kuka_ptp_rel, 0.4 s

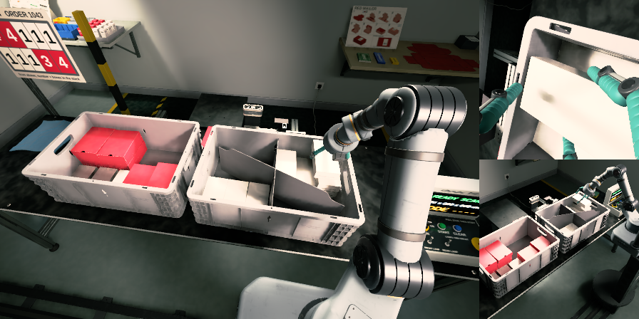R joints 32 -37 32 112 -22 7 -128, 690 -60 218, 50 0 -86, -43 -87 -25, 105. Torso joints 740. Base. Head 10 49. Camera 18 182 871, 65 12 -75, 17 -98 0

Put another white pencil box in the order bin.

PTP_REL {A1 2.64, A2 -3.74, A3 -2.10, A4 -2.16, A5 3.15, A6 4.38, A7 -4.47}
GRIP(87.8)
